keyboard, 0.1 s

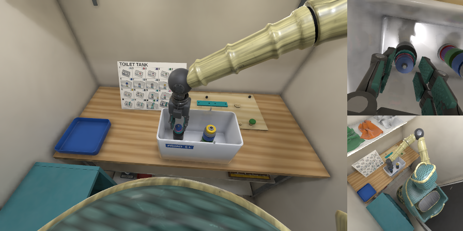R 24 517 400, 0 100 0, 98 0 -22, 42. Base. Camera 702, 0 75 66, 100 0 0

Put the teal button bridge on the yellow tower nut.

> d6 r14 w9 e3
